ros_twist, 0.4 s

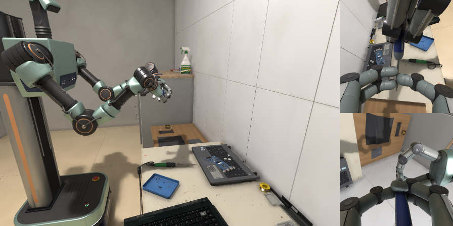R 618 -63 372, 46 73 -51, -28 66 70, 0, tips 0 -8 128, 12 0 127, -12 11 134. L 630 -24 338, 26 -68 -68, -94 -1 -35, 0, tips 0 9 129, 12 -6 130, -12 -8 130. Camera 486 -1007 575, 16 94 -30, 98 -17 -1

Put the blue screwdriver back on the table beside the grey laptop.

right_twist: {linear: {x: 0.000, y: 0.000, z: 0.000}, angular: {x: 0.00, y: 0.00, z: 0.00}}
right_gripper: {position: 0.000}
right_thumb: {thumb_x: 0.000, thumb_y: 0.000, thumb_z: 0.000}
right_index: {index_x: 0.000, index_y: 0.000, index_z: 0.000}
right_middle: {middle_x: 0.000, middle_y: 0.000, middle_z: 0.000}
left_twist: {linear: {x: 0.000, y: 0.000, z: 0.000}, angular: {x: 0.00, y: 0.00, z: 0.00}}
left_gripper: {position: 0.009}
left_thumb: {thumb_x: 0.000, thumb_y: 0.020, thumb_z: 0.005}
left_index: {index_x: 0.000, index_y: -0.022, index_z: 0.003}
left_middle: {middle_x: 0.000, middle_y: -0.021, middle_z: 0.004}
